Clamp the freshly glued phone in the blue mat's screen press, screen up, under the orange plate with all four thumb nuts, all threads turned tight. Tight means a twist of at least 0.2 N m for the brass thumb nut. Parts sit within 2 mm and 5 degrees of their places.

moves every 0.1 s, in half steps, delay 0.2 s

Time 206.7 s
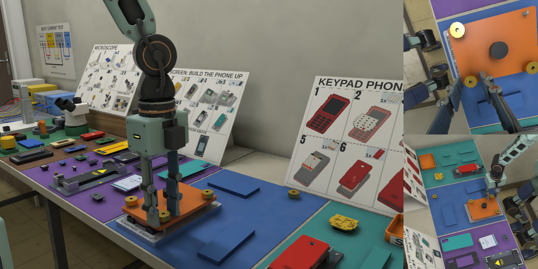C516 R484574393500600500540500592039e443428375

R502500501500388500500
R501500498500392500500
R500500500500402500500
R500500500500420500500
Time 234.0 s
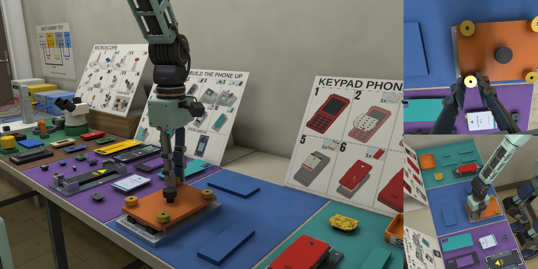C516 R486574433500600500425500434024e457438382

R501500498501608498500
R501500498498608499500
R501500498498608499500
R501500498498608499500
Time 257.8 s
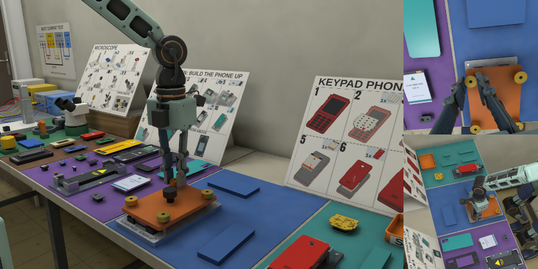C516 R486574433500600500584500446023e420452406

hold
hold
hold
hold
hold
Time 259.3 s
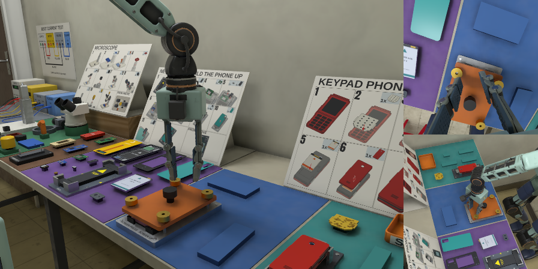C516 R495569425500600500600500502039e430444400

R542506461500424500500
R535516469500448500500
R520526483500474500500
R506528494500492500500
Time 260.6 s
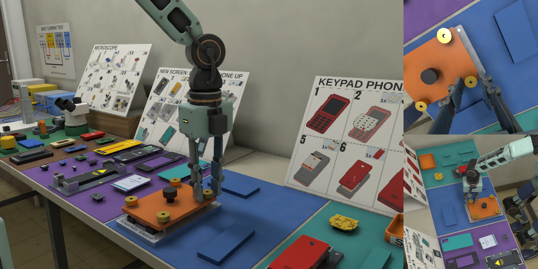C516 R505574416500600500587500548024e442444397

R501500498500552500500
R501500498500550500500
R501500498500552500500
R501500498498552499500
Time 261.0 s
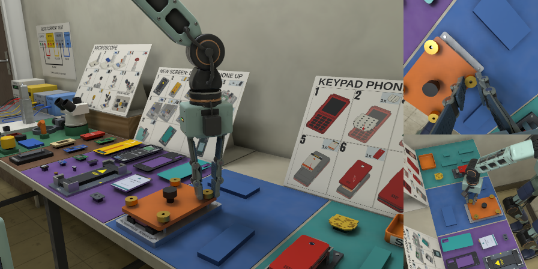C516 R505574416500600501599500513023e440446399

R500500500497550501500
R500500500499538502500
R500500500500494500500
hold
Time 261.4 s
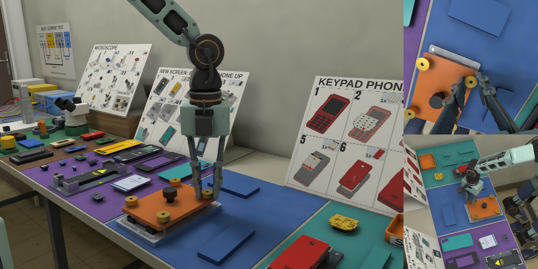C516 R505574416500600500598500482023e438448402

hold
hold
hold
R500500500500506500500
R500500500500514500500
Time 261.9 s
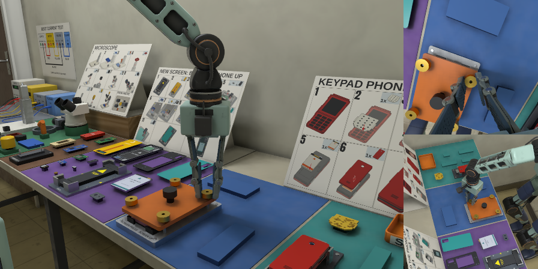C516 R505574416500600500599500487023e438448401

R500500500500514500500
hold
hold
R500500500500504500516
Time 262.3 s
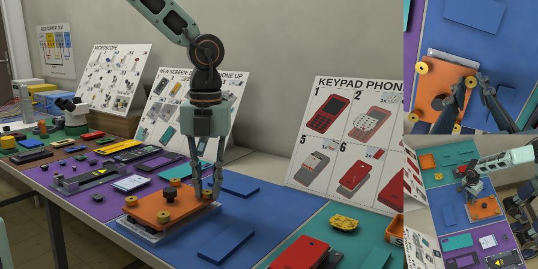C516 R505574416500600500598500481023e438448401

hold
hold
hold
R500498500
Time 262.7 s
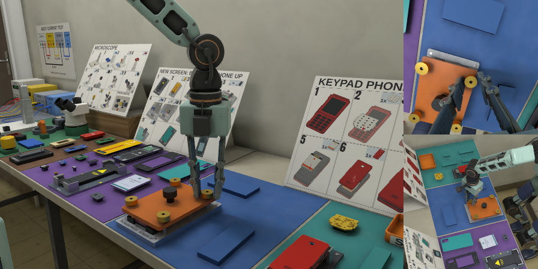C516 R505574416500600500598500480039e438448401

R500486500
R500470500
R499454497
R492446498500500500540
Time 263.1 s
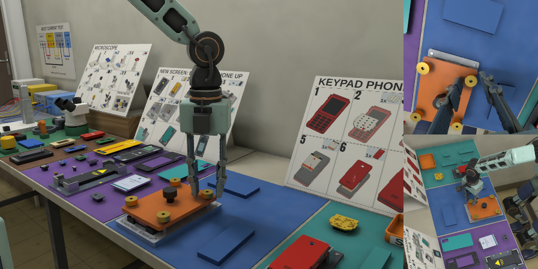C516 R505571416500600500598500480039e437447400

R476436490500500500540
R457432482500500500540
R441432475499500502540
R430440470499500502540
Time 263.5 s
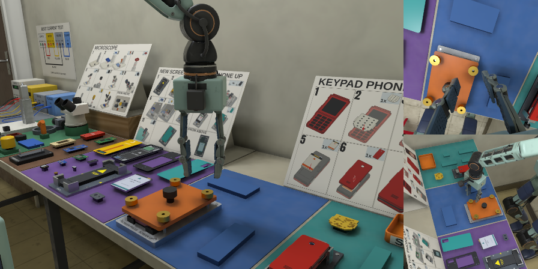C516 R500558414501600501598499480064e429438393

R426446468497500501533e439450435
R426446468e441454427
R435452473e454460425
R446460477e467468431
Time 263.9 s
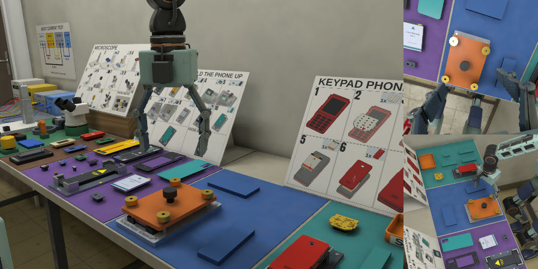C516 R483544407501600501598500480110e417426378

R471478487e483484461
R489492494e495496490
R500500500e499500504
Re501500504
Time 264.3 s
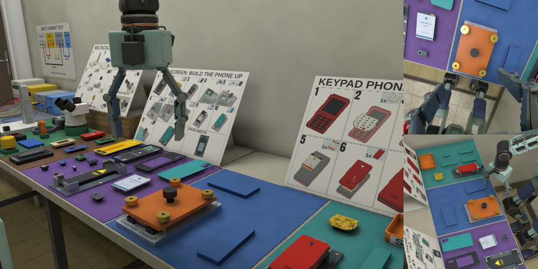C516 R477539404500600500598500479110e413422367

hold
hold
hold
hold
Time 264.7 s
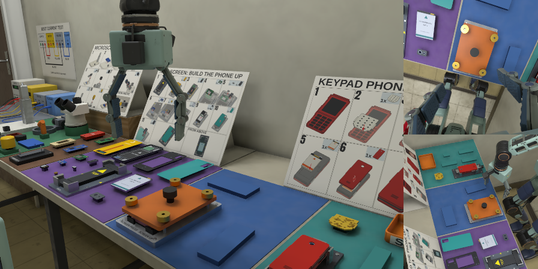C516 R477539404500600500598500480110e413422368

hold
hold
hold
hold
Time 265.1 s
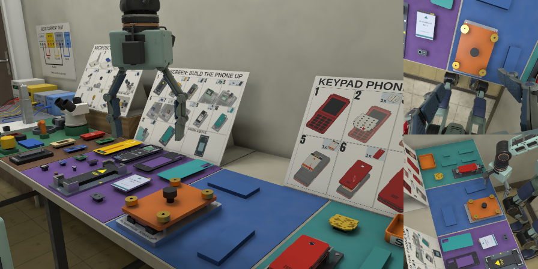C516 R477539404500600500598500480110e413422368

hold
hold
hold
hold
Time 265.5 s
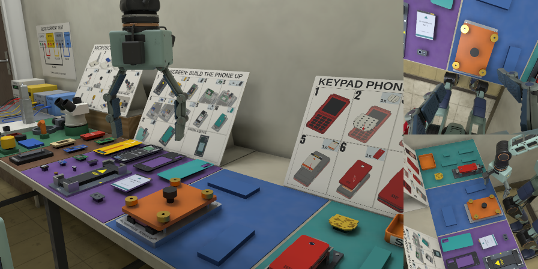C516 R477539404500600500598500480110e413422368

done
